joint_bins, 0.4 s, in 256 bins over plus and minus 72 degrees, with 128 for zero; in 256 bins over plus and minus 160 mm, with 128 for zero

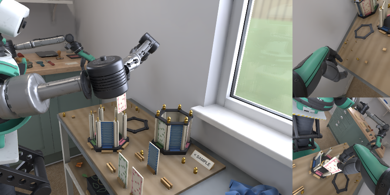R joints 112 26 -94 73 140 -91 -80, 478 -32 305, -3 2 -100, -64 77 4, 0, tips 16 42 123, 21 56 124, 5 54 124, -10 40 66, -22 39 59. L joints 133 94 -116 103 102 -64 -21, 471 423 237, -1 0 -100, -88 48 1, 20, tips 15 -22 124, 15 -72 125, 6 -43 74, -9 -40 66, -22 -39 59. Torso joints 232. Base. Camera 119 -873 637, 46 80 -38, 87 -48 4

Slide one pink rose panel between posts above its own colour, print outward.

127 126 128 126 127 126 125 0 128 128 128 128 128 128 128 128 128 128 128 128 128 128 128 128 128 128 128 128 128 128 52 128 128 128 128 128 128 128 128 128 128 128 128 128 128 128 128 128 128 128
